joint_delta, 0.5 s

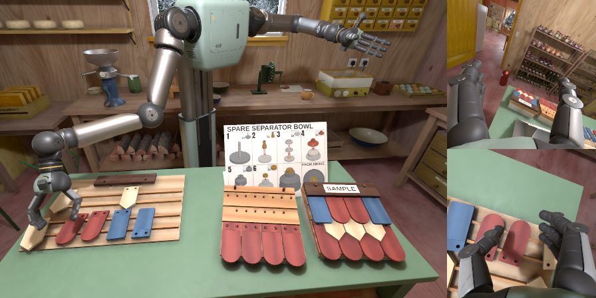R joints 14 27 108 69 -57 -77 54, 219 -814 104, 47 -28 -84, -31 -94 14, 61, tips 0 -41 145, 23 38 147, 0 38 146, -23 39 147. L joints 51 85 -54 123 -2 -4 -166, 626 264 542, 84 -54 -7, -50 -81 30, 126, tips 0 76 145, 23 -74 147, 0 -74 147, -23 -74 147. Torso joints 898. Base. Camera 902 -771 654, -60 59 -54, 70 72 0

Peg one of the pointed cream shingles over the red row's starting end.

R353608620251547650347501t500500500i500500500m500500500r500500500 L500498500498499500500500i500500500m500500500r500500500 B500500500
